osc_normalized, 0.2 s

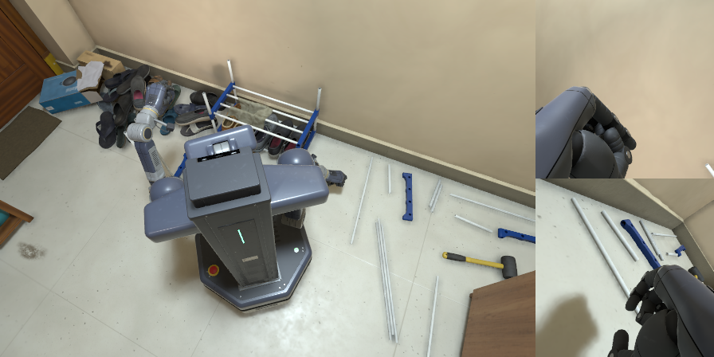R 262 -507 84, -18 -17 -97, -6 -98 19, 13, tips 17 27 106, 17 67 107, 6 44 74, -10 40 66, -22 39 59. L 557 169 682, 74 -40 -54, -47 26 -84, 0, tips 21 -44 80, 17 -48 124, 6 -43 74, -10 -41 66, -22 -38 60. Base. Camera -424 -45 1586, 47 -6 -88, -23 -97 -5

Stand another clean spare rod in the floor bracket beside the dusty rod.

[-0.132, -0.208, -0.045, 0.053, -0.093, -0.201, 0.72, 0.000, 0.000, 0.000, 0.000, 0.000, 0.000, 0.000, 0.000, 0.000, 0.000, 0.000, 0.000, 0.000, 0.000, 0.000, 0.000, 0.000, 0.000, 0.000, 0.000, 0.000, 1.00, 0.000, 0.000, 0.000, 0.000, 0.000, 0.000, 0.000, 0.000, 0.000, 0.000, 0.000, 0.000, 0.000, 0.000, 0.000, 0.000, 0.000, 0.000]
